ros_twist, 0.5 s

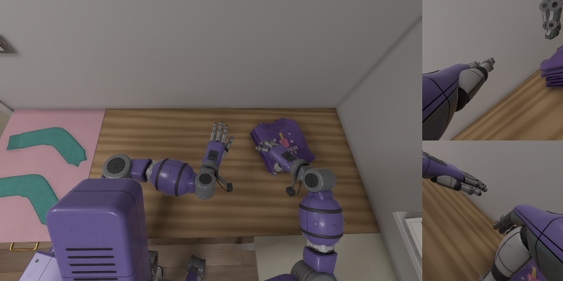R 587 -312 161, 14 25 -96, 74 62 27, 96, tips 15 -12 123, 21 105 124, 4 106 126, -13 107 122. L 606 -125 125, 51 1 -86, -86 -1 -51, 29, tips 55 -104 74, 27 -143 97, 4 -153 102, -18 -145 97. Base. Camera 244 -153 903, 45 8 -89, 23 -97 3

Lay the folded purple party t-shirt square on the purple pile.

right_twist: {linear: {x: 0.000, y: 0.001, z: 0.000}, angular: {x: 0.00, y: 0.00, z: 0.00}}
right_gripper: {position: 0.096}
right_thumb: {thumb_x: 0.000, thumb_y: 0.000, thumb_z: 0.000}
right_index: {index_x: 0.000, index_y: 0.000, index_z: 0.000}
right_middle: {middle_x: 0.000, middle_y: 0.000, middle_z: 0.000}
right_ring: {ring_x: 0.000, ring_y: 0.000, ring_z: 0.000}
left_twist: {linear: {x: 0.000, y: 0.000, z: 0.000}, angular: {x: 0.00, y: 0.00, z: 0.00}}
left_gripper: {position: 0.030}
left_thumb: {thumb_x: 0.000, thumb_y: 0.000, thumb_z: 0.000}
left_index: {index_x: 0.000, index_y: 0.000, index_z: 0.000}
left_middle: {middle_x: 0.000, middle_y: 0.000, middle_z: 0.000}
left_ring: {ring_x: 0.000, ring_y: 0.000, ring_z: 0.000}
cmd_vel: {linear: {x: -0.185, y: 0.127}, angular: {z: 0.180}}
